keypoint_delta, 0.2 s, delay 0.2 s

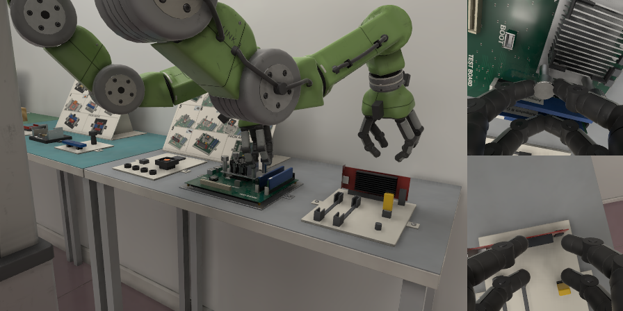R 338 173 742, 30 91 30, 71 0 -71, 30, tips 18 -23 147, 18 23 147, -18 23 147, -18 -23 147. L 72 238 866, 19 98 -7, 33 0 95, 12, tips 20 13 145, 18 -15 146, -18 -4 144, -18 4 144. Base. Camera 1192, 0 25 97, 100 -1 0

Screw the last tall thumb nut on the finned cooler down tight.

R498499500497500504504500498t500499500i500501500m500500500r500500500 L501499504490500457479500493t498462472i500553453m500547452r500452452 B500500501
